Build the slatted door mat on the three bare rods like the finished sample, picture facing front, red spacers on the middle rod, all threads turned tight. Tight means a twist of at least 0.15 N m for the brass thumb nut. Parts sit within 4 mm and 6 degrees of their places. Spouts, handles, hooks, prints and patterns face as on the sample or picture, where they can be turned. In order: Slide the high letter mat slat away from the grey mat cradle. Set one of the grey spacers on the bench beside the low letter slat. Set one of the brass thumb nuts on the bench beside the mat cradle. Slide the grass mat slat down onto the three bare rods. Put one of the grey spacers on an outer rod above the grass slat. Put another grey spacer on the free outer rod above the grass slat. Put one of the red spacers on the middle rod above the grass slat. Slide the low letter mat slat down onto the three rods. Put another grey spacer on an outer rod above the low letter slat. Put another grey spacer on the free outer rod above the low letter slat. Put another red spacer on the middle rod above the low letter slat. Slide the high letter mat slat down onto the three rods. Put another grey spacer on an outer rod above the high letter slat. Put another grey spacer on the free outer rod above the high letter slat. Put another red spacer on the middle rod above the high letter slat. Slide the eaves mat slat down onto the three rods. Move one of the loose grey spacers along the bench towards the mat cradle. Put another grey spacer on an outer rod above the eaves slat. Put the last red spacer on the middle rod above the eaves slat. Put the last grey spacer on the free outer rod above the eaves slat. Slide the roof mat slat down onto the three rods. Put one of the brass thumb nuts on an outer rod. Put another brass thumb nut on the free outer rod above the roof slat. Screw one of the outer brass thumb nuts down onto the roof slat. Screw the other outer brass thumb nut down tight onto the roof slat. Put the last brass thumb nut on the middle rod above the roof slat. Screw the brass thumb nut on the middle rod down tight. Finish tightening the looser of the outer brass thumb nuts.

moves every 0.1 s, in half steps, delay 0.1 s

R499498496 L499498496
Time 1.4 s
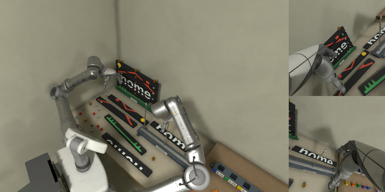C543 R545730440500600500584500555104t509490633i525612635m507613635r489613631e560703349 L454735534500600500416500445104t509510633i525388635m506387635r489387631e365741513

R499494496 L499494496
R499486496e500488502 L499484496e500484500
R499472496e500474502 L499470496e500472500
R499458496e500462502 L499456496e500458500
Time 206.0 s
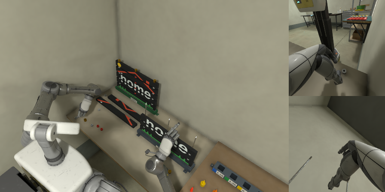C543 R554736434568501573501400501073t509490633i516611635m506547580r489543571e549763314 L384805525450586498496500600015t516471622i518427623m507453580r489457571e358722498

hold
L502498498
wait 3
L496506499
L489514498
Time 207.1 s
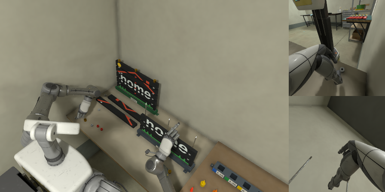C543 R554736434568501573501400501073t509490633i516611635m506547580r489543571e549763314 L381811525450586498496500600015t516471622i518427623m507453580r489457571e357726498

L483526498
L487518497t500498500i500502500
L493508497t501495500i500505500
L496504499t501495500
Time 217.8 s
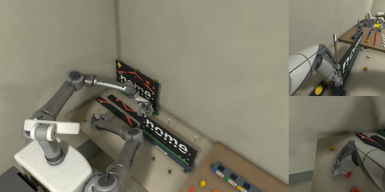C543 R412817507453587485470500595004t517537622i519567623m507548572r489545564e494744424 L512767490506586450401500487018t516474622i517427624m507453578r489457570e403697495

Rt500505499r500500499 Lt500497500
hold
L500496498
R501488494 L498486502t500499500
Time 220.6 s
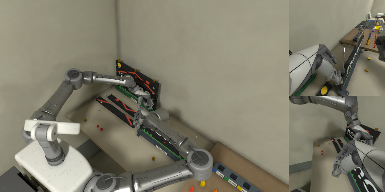C543 R500747455451587491480500598004t517537622i518567623m507548570r489546562e563693351 L512758496506586450401500487015t516471622i517427624m507453580r489457571e401694495

R608476463e506500445
R608478463500502500500e504504448
R609480465500502500500e503506458
R609480465e502508465
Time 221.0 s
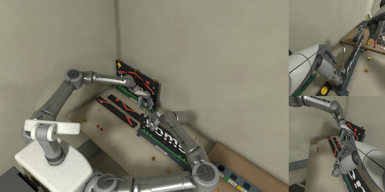C543 R526742447451587491482500598004t517537622i518567623m507548570r489546562e564693339 L512758496506586450401500487015t516471622i517427624m507453580r489457571e401694495

R609478465500502500500e500504473
R609478465
R609478465498502500500
R605480466498502498500
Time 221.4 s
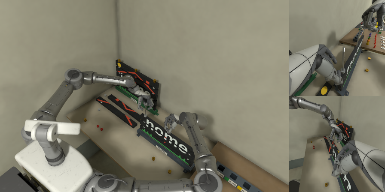C543 R547739440450587492483499599004t517537622i518567623m507548570r489546562e564693332 L512758496506587450401499487015t516471622i517427624m507453580r489457571e401694495

R605480466500504498500
R607478465e501500512
R606480463
R601480467498502498500
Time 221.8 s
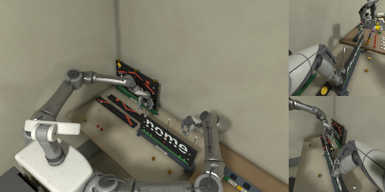C543 R570735433450587493485499599004t517537622i518567623m507548570r489546562e564694333 L512758496506587450401500487015t516471622i517427624m507453580r489457571e401694495

R591484469
R567486479
R542490486500502498500
R517494494
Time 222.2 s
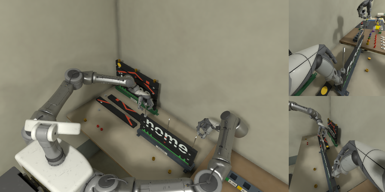C543 R587732427450586493487500599004t517537622i518567623m507548570r489546562e564695338 L512758496506587450401499487015t516471622i517427624m507453580r489457571e401694495

Rt499503499i500496498
Rt499502500i500497499m500500501r500500501
Rt499502500m500500502r500499502
Rt499503499m500500503
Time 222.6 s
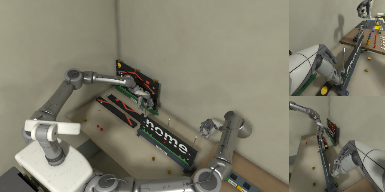C543 R589732427451587494487500599005t517536622i518567623m507548571r489546563e564695338 L512758496506587450401500487015t516471622i517427624m507453580r489457571e401694495

Rt500503499r500499502
hold
R496496499
hold
hold
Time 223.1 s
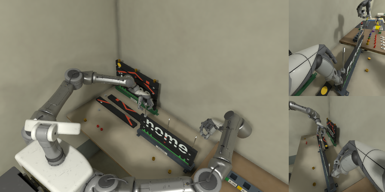C543 R589732427451587494487500599005t517537622i518567624m507548573r489544565e564695338 L512758496506587450401499487015t516471622i517427624m507453580r489457571e401694495

L496498499
R492496502 L494498501
hold
hold
Rt499503499
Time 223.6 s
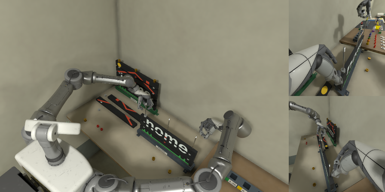C543 R588731427451587494487500599005t517537622i518567624m507548573r489544565e564695338 L512758496506586450401499487015t516471622i517427624m507453580r489457571e401694495

Rt499503499
R496498499t499503499
R489500498t499503499
R481500496t499503499
R472502494t499503499
R470504493t499503499
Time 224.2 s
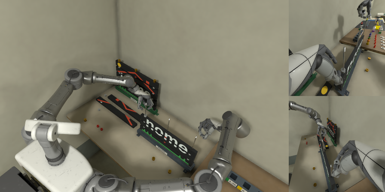C543 R585732426451587493487500599005t517537622i518567624m507548573r489544565e564695335 L512758496506586450401499487015t516471622i517427624m507453580r489457571e401694495

R474506494t499503499
R481506496t499503499
R487508499t499503499
R494508499t499503499
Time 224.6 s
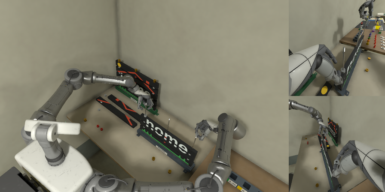C543 R582734426451587494487500599005t517537622i518567624m507548573r489544565e564695332 L512758496506586450401499487015t516471622i517427624m507453580r489457571e401695495

R496508499t499503499
R496506499t499503499
R496504499t499503499
Rt499503499
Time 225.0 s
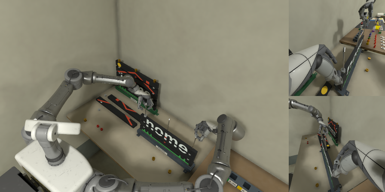C543 R582736426451587494487500599005t517537622i518567624m507548573r489544565e564696331 L512758496506587450401499487015t516471622i517427624m507453580r489457571e401695495

R498500498t499503499
Rt499503499
Rt499503499
Rt499503499
Rt499503499 Li500499500
Rt499503499 Lt499504504i500493505m499500507r500500503
Rt499503499 Lt496516511i501480511m498493527r500503518
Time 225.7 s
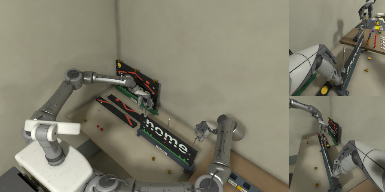C543 R582736426451587494487500599005t517537622i518567624m507548573r489544565e564696331 L512758496506587450401499487015t516472622i517427624m507454580r489457571e401695495

Rt499503499 Lt494530512i504470511m498467548r498482547
Rt499503500 Lt494533506i504470504m497442546r497446556
Rt499503500 Li506482500m501444526r499435539
Rt499503499 Li504492499m503468507r501450513
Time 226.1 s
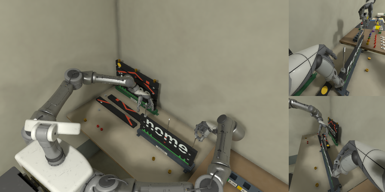C543 R582736426451587494487500599005t517536623i518567624m507548573r489544565e564696331 L512758496506587450401499487095t509507634i522390635m504401636r487411632e401695495

Rt499503499 Li503498500m502486500r502477499
Rt499503499 Lr501490498
Rt499503499 Lt500501500
R496500499t499503499e500498510
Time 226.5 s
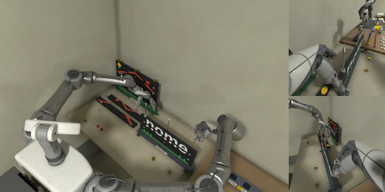C543 R582736426451587494487500599005t517537623i518567624m507548573r489544565e564696331 L512758496506587450401499487104t509510633i525388635m506388636r489387631e401695495

R496502499t499503499
R496506501t499503499
R496510499t499503499
R496512499t499503499
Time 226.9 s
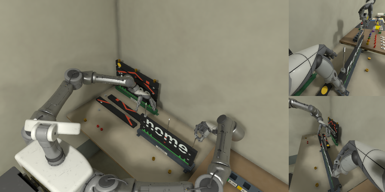C543 R582738426451587494487500599005t517537622i518567624m507548573r489544565e564696331 L512758496506587450401499487104t509510633i525388635m506388636r489387631e401694495

R498516498t499503499
R498526498t499503499
R496544499t499503499
R496566501t499503499
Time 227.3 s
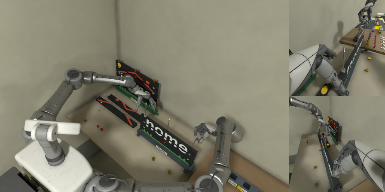C543 R582742426451587494487500599005t517537622i518567624m507548573r489544565e564698331 L512758496506587450401499487104t509510633i525388635m506388636r489387631e401694495

R496580501t499503499e505536513
R496586499t499503499e506536515
R496578499500500500500t499503499e504534516
R496556499t499503499e504528516
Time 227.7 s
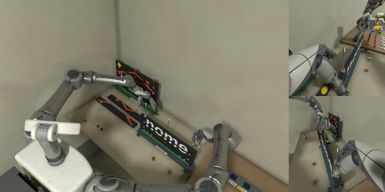C543 R582759426450587493487500599005t517536622i518567624m507548573r489544565e565705332 L512758496506587450401499487104t509510633i525388635m506388636r489387631e401694495

R496538499t499503499e503524514
R498520498t499503499e501512512
Rt499502499i500498499e501506512
R496498501t500501500i500499500
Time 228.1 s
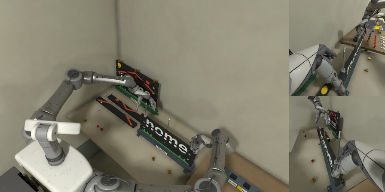C543 R582767426450587493487500599005t517536622i518567624m507548573r489544565e565707333 L512758496506587450401499487104t509510633i525388635m506388636r489387631e401695495

R496498499t500499500i500501500
hold
Rt500499500i500501500
Rt500499500i500501500
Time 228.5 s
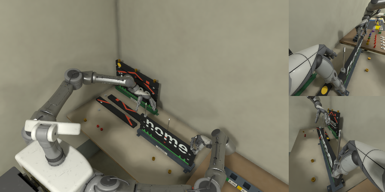C543 R582767426451587493487500599007t517535622i518568624m507548573r489544565e565707333 L512758496506587450401499487104t509510633i525388635m506388636r489387631e401695495

Rt499496500i499504500
Rt499494500i499506500m500500503r500499502
Rm500499505r500499504
Rt500496500i500502500m500499505r500499505
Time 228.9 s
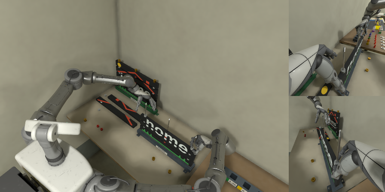C543 R582767426451587493487500599013t516531622i517573624m507548575r489544566e565707333 L512758496506587450401499487104t509510633i525388635m506388636r489387631e401695495

Ri500499500m500500504
Rt499498500r500500502
hold
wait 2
Le497532505
